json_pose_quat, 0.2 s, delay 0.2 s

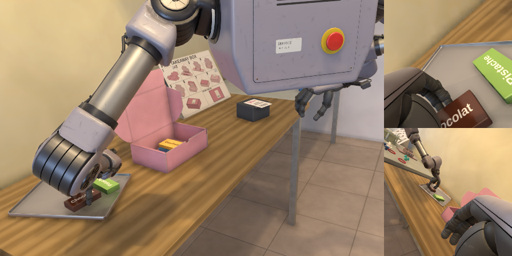R 290 -241 982, 6 34 -94, 16 93 34, 34, tips 15 22 125, 23 71 126, 5 71 125, -13 72 122, -33 72 109. L 296 501 814, 0 0 -100, -79 -62 0, 45, tips 15 -15 124, 23 -76 125, 5 -76 125, -12 -42 57, -28 -39 52. Base. Camera -679 341 1387, 91 -18 -37, -22 -97 -6
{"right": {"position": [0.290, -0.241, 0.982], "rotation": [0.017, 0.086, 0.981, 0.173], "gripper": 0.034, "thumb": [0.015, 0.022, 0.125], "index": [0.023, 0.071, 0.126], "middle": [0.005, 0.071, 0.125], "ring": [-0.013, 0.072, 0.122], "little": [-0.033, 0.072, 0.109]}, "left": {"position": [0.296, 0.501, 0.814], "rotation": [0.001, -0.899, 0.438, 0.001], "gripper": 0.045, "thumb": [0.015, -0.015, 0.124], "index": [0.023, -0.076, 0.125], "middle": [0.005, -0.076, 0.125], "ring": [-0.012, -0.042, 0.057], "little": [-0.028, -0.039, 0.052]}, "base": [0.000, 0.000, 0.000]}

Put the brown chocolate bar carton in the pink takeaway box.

{"right": {"position": [0.290, -0.240, 0.982], "gripper": 0.035, "thumb": [0.015, 0.021, 0.125], "index": [0.022, 0.072, 0.126], "little": [-0.034, 0.073, 0.110]}, "left": {"position": [0.317, 0.474, 0.854], "rotation": [0.002, -0.864, 0.504, 0.000], "gripper": 0.031, "thumb": [0.015, -0.028, 0.123], "index": [0.022, -0.070, 0.125], "middle": [0.005, -0.068, 0.124], "ring": [-0.012, -0.042, 0.056], "little": [-0.027, -0.039, 0.052]}}
